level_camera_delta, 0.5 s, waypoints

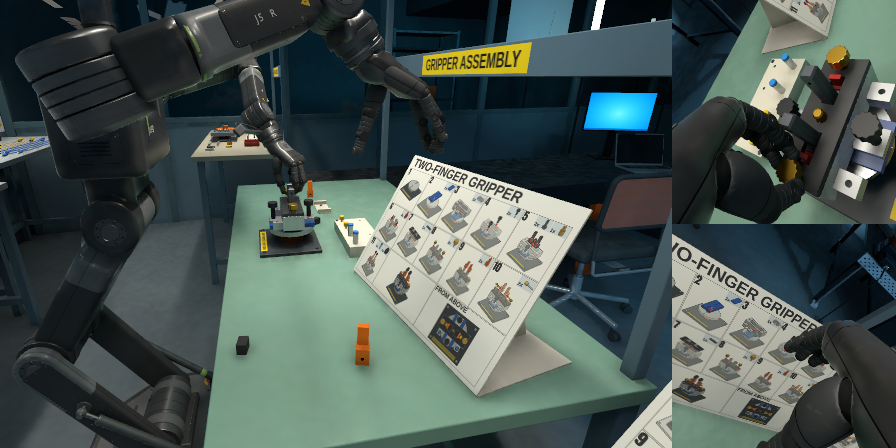R 92 100 607, 0 100 0, 98 0 20, 96, tips 15 -12 123, 21 106 124, 4 106 125, -13 107 122, -28 104 102. L -134 297 1055, 0 100 0, -88 0 48, 15, tips 16 -32 124, 24 -61 124, 6 -62 124, -10 -42 56, -22 -41 51. Base. Camera 429, 0 35 94, 100 0 0

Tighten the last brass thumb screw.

R501500500500500500500t500500500 L502499499500471500507t500504500i500497501m500497500r501500500l500500500 B500500500
